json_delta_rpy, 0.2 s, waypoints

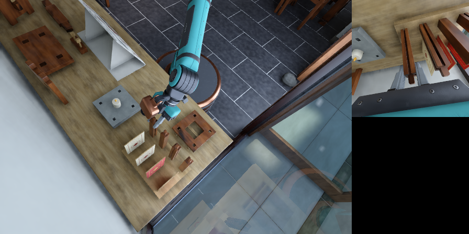R 458 526 187, 54 22 -81, -37 93 0, 26. Camera 561 812 919, -25 -35 -90, -93 34 12

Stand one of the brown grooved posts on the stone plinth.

{"arm": {"position": {"x": 4.4, "y": -5.5, "z": 29.0}, "rotation": {"roll": 0.1, "pitch": 0.0, "yaw": 0.0}, "grip": 0.00}}
